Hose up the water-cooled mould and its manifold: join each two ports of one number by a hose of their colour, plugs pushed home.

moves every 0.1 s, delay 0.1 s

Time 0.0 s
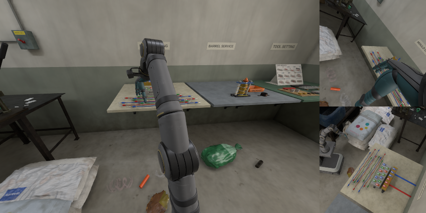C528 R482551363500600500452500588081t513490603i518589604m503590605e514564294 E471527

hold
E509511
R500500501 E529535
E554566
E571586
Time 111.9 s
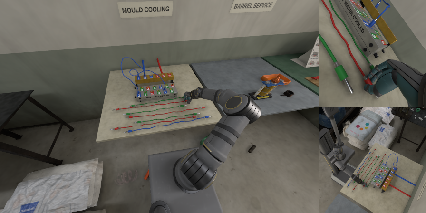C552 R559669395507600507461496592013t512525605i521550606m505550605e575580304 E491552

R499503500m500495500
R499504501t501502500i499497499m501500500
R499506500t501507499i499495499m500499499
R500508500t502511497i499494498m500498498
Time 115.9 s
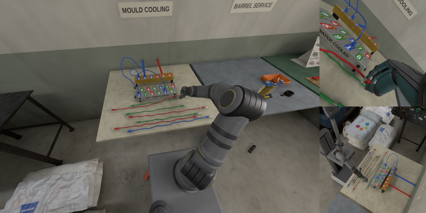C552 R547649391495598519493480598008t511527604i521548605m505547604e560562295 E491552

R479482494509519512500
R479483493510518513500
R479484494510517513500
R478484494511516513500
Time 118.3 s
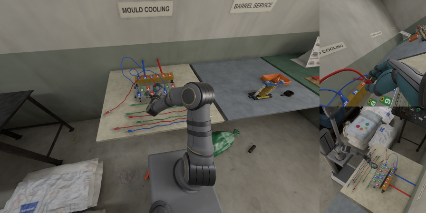C552 R495627395457510590589491544008t511527604i521547605m506547604e534568310 E491552

R502504568
R504504570
R505504570
R505504569
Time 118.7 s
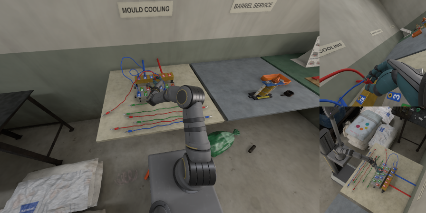C552 R495629418458507590590492543008t510527604i521547605m506548604e532579319 E491552

R504505559
R503505547t505525490m499489495
R502504529
R501502516
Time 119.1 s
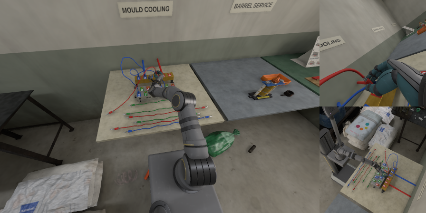C552 R496630437458507590590492543008t510527604i521547605m506548605e529593325 E491552

hold
R499500503
hold
hold
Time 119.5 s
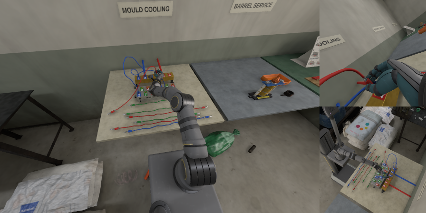C552 R497630439457507590590492543008t510527604i521547605m506548605e528596326 E491552

hold
R500500502499500501500
R500501502496500503500
R500501502493500506500
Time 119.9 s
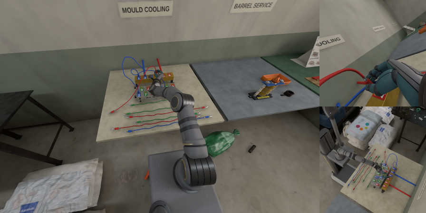C552 R497630439457507590590493543008t510527604i521547605m506548605e528596326 E491552

R501501502492500507500
R501500503492500507500
hold
hold
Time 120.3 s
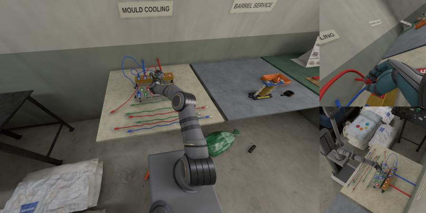C552 R497631439457512589590503543008t510527604i521547605m506548605e530594325 E491552

R499501501
hold
hold
R500501506499500501500
R501502511498500502500
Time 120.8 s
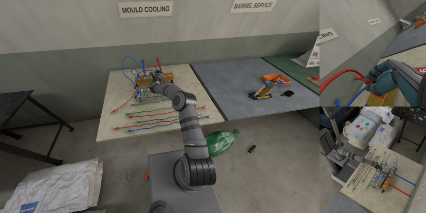C552 R497631439457512589590505543008t510527604i521547605m506548605e530594325 E491552

R502502515497500502500
R503502516497500502500
R503502516498500502500
R503502515498500502500
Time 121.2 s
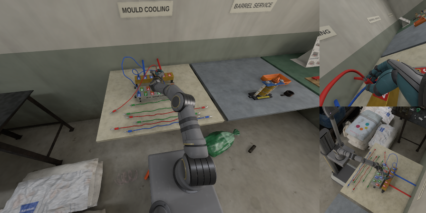C552 R498631443456514589590508543008t510527604i521547605m506548605e529597326 E491552

R502503511
R501504506
R499506502
R499506501
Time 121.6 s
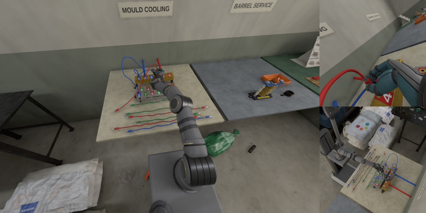C552 R499632447456515589590510543008t510527604i521547605m506548605e528601327 E491552

R499506501
R500506501
R500505501
hold
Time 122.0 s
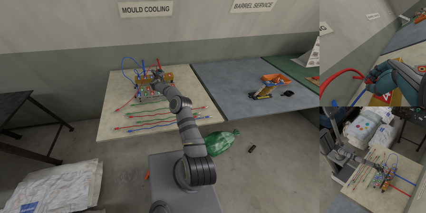C552 R498634447456515589590510543008t510527604i521547605m506548605e528603327 E491552

hold
hold
hold
R499505501t506529487i496486494m498486493
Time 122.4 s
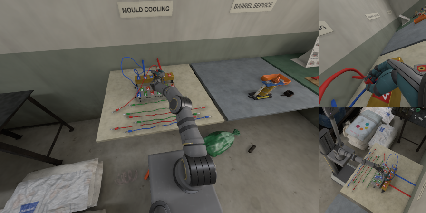C552 R499634447456515589590510543008t510527604i521547605m506548605e528603327 E491552

R499509501t508538479i495481491m497481489
R499512501t508539478
R500513501500501500500t509539477i496480490m496480489
R500512501t509540477
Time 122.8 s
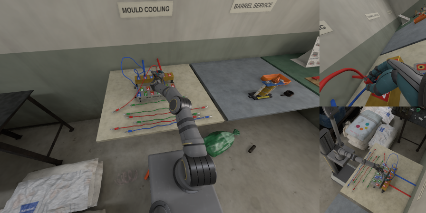C552 R498636447456514589590510543007t510528604i520547605m507548605e527604327 E491552

hold
R499506501t508540476i495479489m497479487
hold
hold
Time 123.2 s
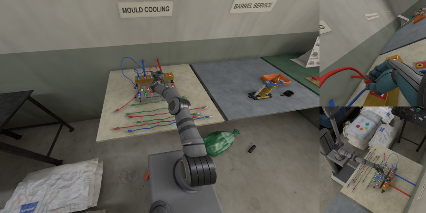C552 R499637447457514589590510542007t510528604i520547605m506548606e527606328 E491552

R499502501t508540477
R499499501t506531485i496485493m498485491
R499495501500500498500t503513496i498497498m499496497
R499492502501499497500t503498500i500506500m500505500
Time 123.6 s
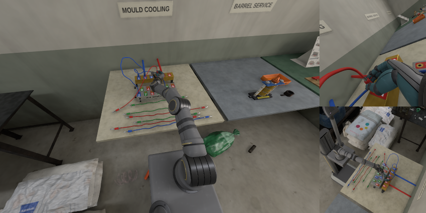C552 R498637447457514589590510542007t510528604i521547605m506548606e527605327 E491552

R499489502502499495500t503496500i500507500m500506500
R499487502502500495500t504496500i500507500m499505500
R498489501502500495500t503497500i499504500
R498490502502500495500i499501500m500501500
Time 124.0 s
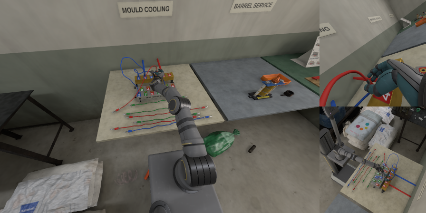C552 R498634447457515589590504543017t513524604i520554605m505554605e527604327 E491552

R498493501t500500501i500499500
Rt499501500m500499500
R499499501t499501500
hold
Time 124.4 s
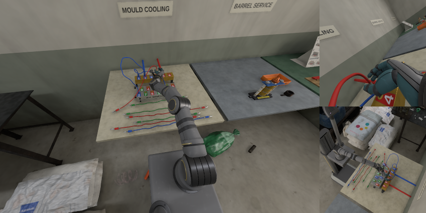C552 R498631447458515589590500543017t513525604i520554605m505554605e526603327 E491552

hold
Rt500502500i500497500m500497500
Rt500505500i500495500m500495500
Ri500495500m500495500
Rt500504500i500495500m500495500
Rt500504500i500495500m500495500
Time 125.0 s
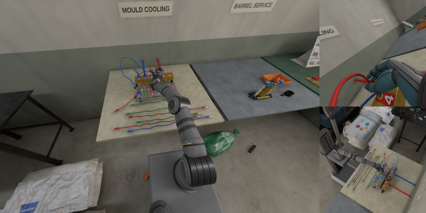C552 R498631447458515589590500543008t513529604i520550605m505550606e526603327 E491552

Rt500504500i500495500m500495500
Rt500505500i500494500
Rt500506499i500494499m500500499
Rt500501500i499493499m500500499
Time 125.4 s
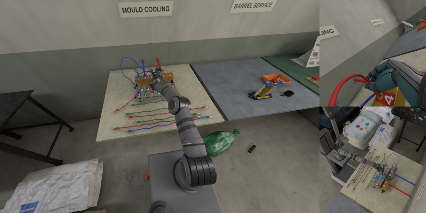C552 R498631447458515589590500543003t513530605i521545606m505547607e526603327 E491552

Rt500509497i498495498m500494497
Rt501519492i497491496m499489495
Rt502523491i497491496m499488495
hold
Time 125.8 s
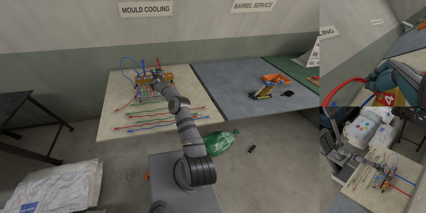C552 R498631447458515589590500543001t513529605i520541605m505545605e526603327 E491552

hold
Rt503528488i496490495m500488493
R499503501t503531485i495488494m499486492
R499506501t504535482i495487493m500485491
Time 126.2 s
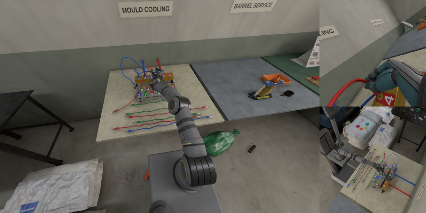C552 R498631447458515589590500543000t513529605i521540605m503544605e526603327 E491552

R498510501t504538479i494486492m500484490
R499513501t505539477i493482491m498482489
R499516501t505539476i494481490m498480488
R499519501
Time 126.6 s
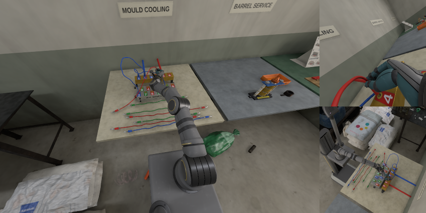C552 R498632448458514589590500543000t515532605i520542605m506545606e526604327 E491552

R499522501i493481489m497480487
R498523502t504539475
R498521501
Ri493481490
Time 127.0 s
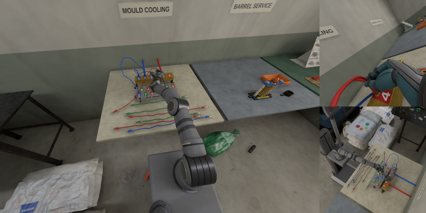C552 R498634448458513590591500542000t516532605i521542605m506545606e525606328 E491552

R499519502t503539476
hold
hold
hold
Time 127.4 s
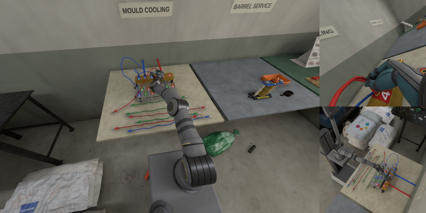C552 R498635448458513590591499542000t516532605i520542605m507546606e525607329 E491552

hold
hold
R499517502
hold
R499516502
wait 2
R499507502
R499501502t501529485i496488494m497486492
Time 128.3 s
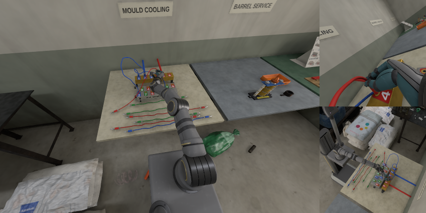C552 R498634448458513590591499542000t516532605i520542605m507546606e525607328 E491552

R499500502t498508496i499504500m499500497
Rt497492499i500509499m499509499
Rt498489500i502515500m498511500
Rt497488500i501513499m499510500
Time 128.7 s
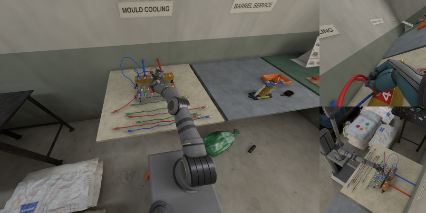C552 R498634447457515589590500543003t515532604i519547606m507549605e526605327 E491552

Rt499493500i501509500m499507500
Rt500498500i500502500m500501500
hold
hold
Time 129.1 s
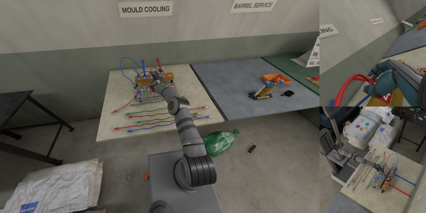C552 R498634447458515589590500543023t513522604i520557605m505557605e526605327 E491552

Ri500499500
Rt500503500i500498500m500498500
R499499500t500505500i500499500
R499496500t501517495i499493498m499493497
R499493500t500503500i500499500m500498500
R500493501t501513496i499493499m500493498
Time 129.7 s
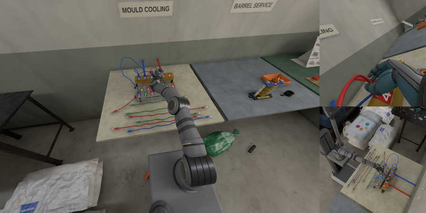C552 R498633447458515589590500543009t513531603i519553604m505553604e526604327 E491552

R500495501t500492502i501502501m500502501
Rt500492502m500502501
Rt501490502
Rt500495501m500502501
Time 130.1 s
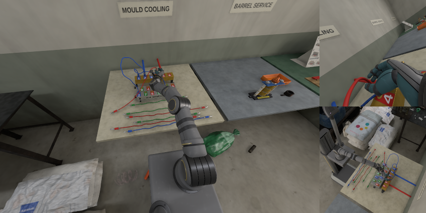C552 R498632447458515589590500543014t513526604i520553605m505553605e526603327 E491552

Rt500499500
Rt500505500i500498500m500498500
Rt500507500i500496500m500495500
hold
Rt500506500i500496500m500495500
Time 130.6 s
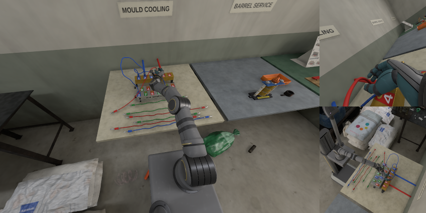C552 R498632447458515589590500543013t513526605i520552605m505552605e526603327 E491552

Rt500505500i500496500m500495500
Rt500505500i500496500m500495500
Rt500506499i500495500m500500499
Rt500508499i500495500m500500499
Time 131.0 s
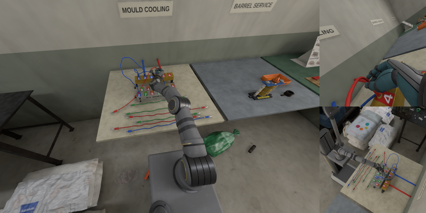C552 R498632447458515589590500543004t513531605i520548605m505548606e526603327 E491552

Rt500505499i500495500
Rt500503499i499494499
Ri499493499
Rt500514496i498495498m500496498
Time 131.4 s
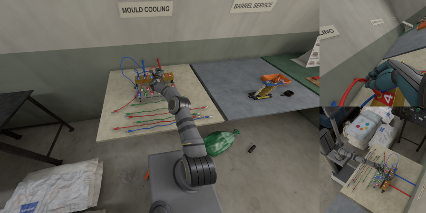C552 R498632447458515589590500543003t513531606i521544606m505549606e526603327 E491552

Rt502529488i496489495m499489495
Rt505542477i494484491m499484491
Rt505542476i494483491m499484491
Rt503536483i495486493m499488493
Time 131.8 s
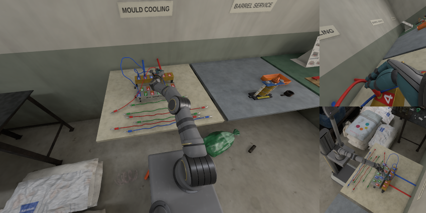C552 R498632447458515589590500543000t513531606i520542606m505546605e526603327 E491552

Rt502527489i496488495m501491496
R499503501t501521492i497491496m502494497
R499505501t500519493i497492497m503495498
R499511502t500513496i499494498m501496499
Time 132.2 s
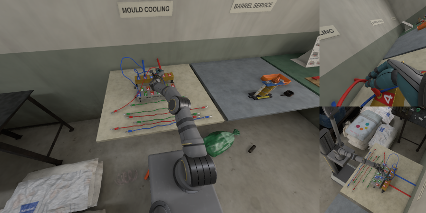C552 R498632447458515589590500543000t513533606i520544606m504547605e526603327 E491552

R500516502t500512496m500496499
R499522502
R499526502
R499524502
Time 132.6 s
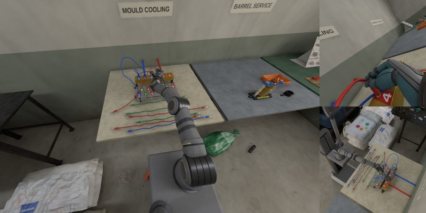C552 R498633448458514590590500543001t515532606i522545606m506547605e526605328 E491552

R499521502498499499500t496513496
Rt494514496i496490497m499495498
Rt494515495m499494497
Rt494516494i495488496m499493497
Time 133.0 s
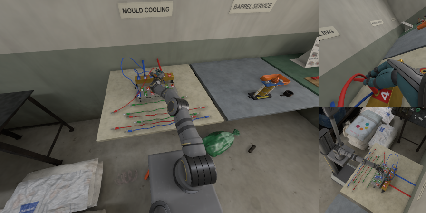C552 R498635448458512590590498543002t521533606i523548607m506548606e525607329 E491552

Rt494517494
Rt494518494i495487496m498492497
Rt494519493
R498517502t494520492i496486495m498491496
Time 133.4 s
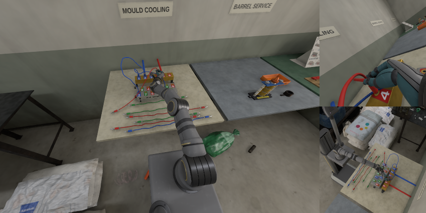C552 R498635448458512590590498543001t521534606i522548607m507548606e525607329 E491552

Rt494521492i496485495
R498517502t495523491m499490495
Rt494524490i495485494
Rt494525490i494484494m498489495
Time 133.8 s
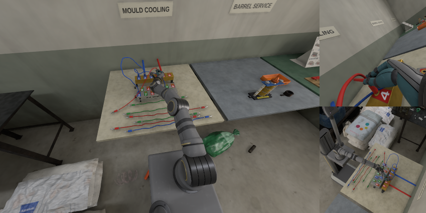C552 R498635448458513590590498543001t521534606i523547607m506548605e525607328 E491552

Rt494525489
Rt494526488i493482493m497488494
Rt495527488
Rt496527487i495480492m498487493
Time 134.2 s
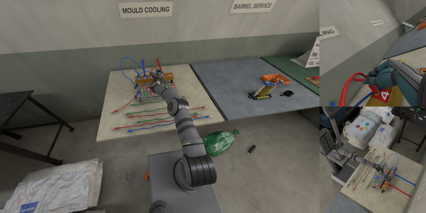C552 R498635448458513590590498543000t521536605i521549607m506548606e525606328 E491552

R499515502t498525488i499481492m499488494
R499507502t495512494i500489496m499495497
R498501502t491495498i499502498m500504499
Rt491486499i500507498m499508500
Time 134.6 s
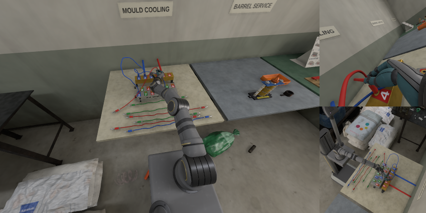C552 R498635448458513590590498543000t521536605i520549607m507548605e525606328 E491552

R500502502t491486499i501510498m500508500
Rt493487499i500508499m499507501
R500499501t498495500i500503500m499502500
hold
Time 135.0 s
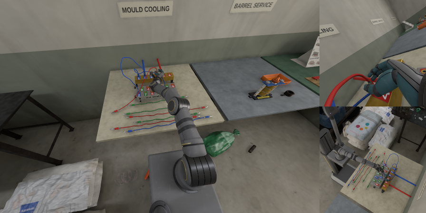C552 R498635447457515589590500543021t512523604i520557605m506557605e526605327 E491552

Rt501502501m500499500
Ri500499500
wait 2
R500498501
R500495501t501508498i500497499m500496499
